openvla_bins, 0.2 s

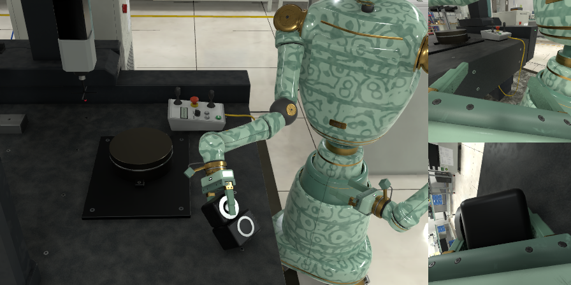R 26 209 1407, 16 95 -25, -54 30 79, 80. L 420 147 1578, -70 -37 60, 69 -16 71, 110. Camera 1093, 3 -81 -58

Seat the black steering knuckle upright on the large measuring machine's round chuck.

127 121 123 128 128 128 162 128 128 128 128 128 128 255
